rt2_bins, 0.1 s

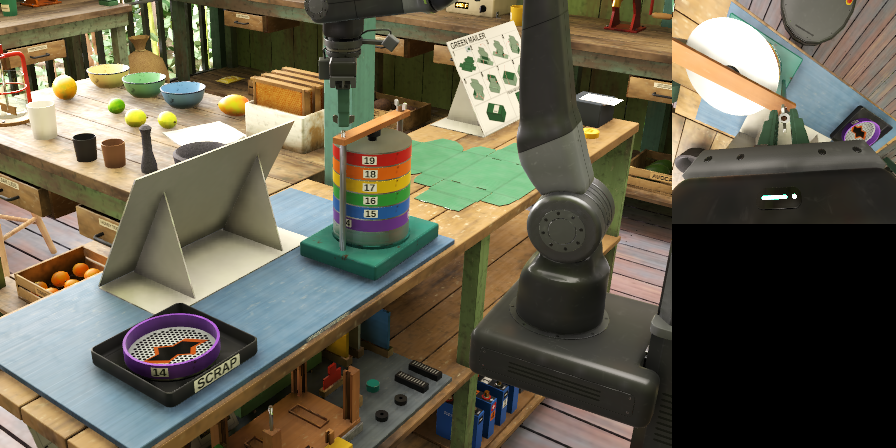R 516 -33 329, -1 0 -100, -51 86 0, 16. Camera -261 1218 796, 49 -77 -42, -84 -54 0

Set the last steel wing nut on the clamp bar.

0 128 127 128 128 128 128 254
